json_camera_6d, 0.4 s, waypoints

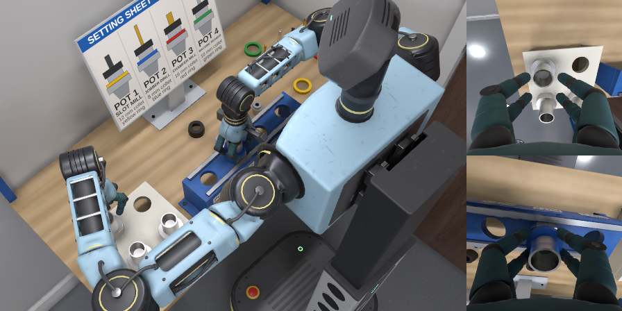R 6 -23 1372, 0 52 85, -58 70 -42, 36, tips 19 -28 131, 19 25 131, -19 29 131, -19 -26 131. L -298 133 1201, 0 51 86, 74 -57 35, 40, tips 19 28 131, 19 -28 131, -19 -28 131, -19 28 131. Base. Camera 1301, 0 -52 -86
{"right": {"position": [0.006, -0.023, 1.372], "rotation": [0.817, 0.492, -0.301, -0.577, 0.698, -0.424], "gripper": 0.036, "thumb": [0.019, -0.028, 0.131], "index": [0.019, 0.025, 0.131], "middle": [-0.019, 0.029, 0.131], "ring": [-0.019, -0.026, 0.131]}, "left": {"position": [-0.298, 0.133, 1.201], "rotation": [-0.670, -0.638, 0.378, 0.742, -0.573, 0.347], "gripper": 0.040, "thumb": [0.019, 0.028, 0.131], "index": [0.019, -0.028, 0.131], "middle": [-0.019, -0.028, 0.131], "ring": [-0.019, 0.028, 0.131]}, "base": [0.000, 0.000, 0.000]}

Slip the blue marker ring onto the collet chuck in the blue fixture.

{"right": {"position": [0.006, -0.028, 1.365], "rotation": [0.816, 0.492, -0.303, -0.577, 0.698, -0.424], "gripper": 0.040, "thumb": [0.019, -0.031, 0.131], "index": [0.019, 0.028, 0.131], "middle": [-0.019, 0.032, 0.131], "ring": [-0.019, -0.029, 0.131]}, "left": {"position": [-0.299, 0.147, 1.224], "rotation": [-0.670, -0.635, 0.385, 0.742, -0.571, 0.352], "gripper": 0.040, "thumb": [0.019, 0.028, 0.131], "index": [0.019, -0.028, 0.131], "middle": [-0.019, -0.029, 0.130], "ring": [-0.019, 0.028, 0.131]}, "base": [0.000, 0.000, 0.000]}
